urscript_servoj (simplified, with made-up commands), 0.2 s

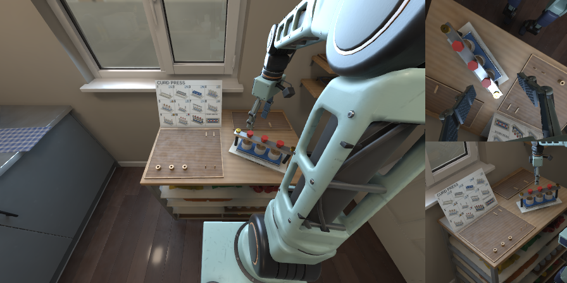R joints 3 9 -4 103 1 68 129, 456 -50 1173, 0 0 -100, -69 72 0, 90. Torso joints 429. Base. Camera -2 136 1562, 65 0 -76, 1 -100 0
servoj([0.0482, 0.1616, -0.0764, 1.7970, 0.0124, 1.1807, 2.2485])
rq_move(88)
set_torso([0.429])
set_base([0.000, 0.000, 0.0000])

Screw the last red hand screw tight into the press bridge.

halt
